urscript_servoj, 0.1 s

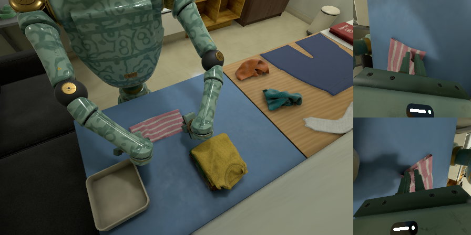R joints 70 -2 -102 36 145 -115 -21, 411 -53 28, -61 -2 -79, -78 -11 61, 13. L joints 57 22 -72 60 130 -132 1, 399 183 27, -61 -2 -79, 78 10 -61, 13. Torso joints 382. Base. Camera 795 -32 746, -52 22 -83, 36 93 2
servoj([1.2203, -0.0345, -1.7821, 0.6370, 2.5238, -2.0000, -0.3645]) # right
rq_move(225) # right
servoj([0.9916, 0.3780, -1.2555, 1.0436, 2.2650, -2.3075, 0.0228]) # left
rq_move(225) # left
set_torso([0.382])
set_base([0.000, 0.000, 0.0000])

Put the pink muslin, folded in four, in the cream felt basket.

servoj([1.2203, -0.0415, -1.7806, 0.6214, 2.5262, -2.0064, -0.3690]) # right
servoj([0.9946, 0.3747, -1.2552, 1.0353, 2.2662, -2.3101, 0.0198]) # left
